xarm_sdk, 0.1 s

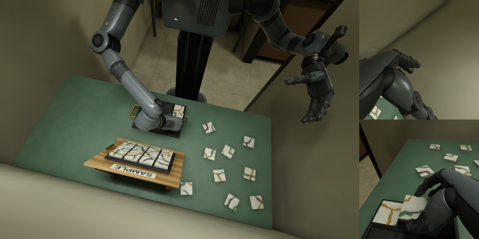R 435 14 56, -58 1 -82, 12 99 -7, 31, tips 17 13 124, 26 76 125, 6 45 63, -14 43 56. L 478 361 448, 73 -68 -2, -66 -71 24, 96, tips 17 13 122, 29 -106 123, 6 -107 125, -18 -107 121. Base. Camera 797 69 825, -42 -5 -91, -22 97 5
right.set_servo_cartesian([435.3, 13.8, 56.3, -175.1, -34.8, 170.1])
right.set_gripper_position(271)
right.move_thumb(17.4, 13.3, 123.6)
right.move_index(26.2, 76.0, 125.1)
right.move_middle(5.6, 44.8, 63.4)
right.move_ring(-13.5, 42.6, 56.3)
left.set_servo_cartesian([477.8, 361.3, 447.6, 95.0, -75.8, 42.3])
left.set_gripper_position(850)
left.move_thumb(16.8, 12.6, 122.0)
left.move_index(29.1, -106.0, 123.5)
left.move_middle(5.6, -106.9, 124.6)
left.move_ring(-18.0, -107.0, 121.0)
base.move(0.0, 0.0, 0.0)

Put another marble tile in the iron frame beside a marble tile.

right.set_servo_cartesian([436.3, 16.0, 54.9, -175.1, -34.6, 170.6])
right.set_gripper_position(136)
right.move_thumb(19.5, 25.3, 122.5)
right.move_index(25.2, 63.6, 123.1)
right.move_middle(5.6, 44.8, 63.6)
right.move_ring(-13.4, 42.4, 56.5)
left.set_servo_cartesian([477.8, 361.0, 447.6, 94.9, -75.8, 42.4])
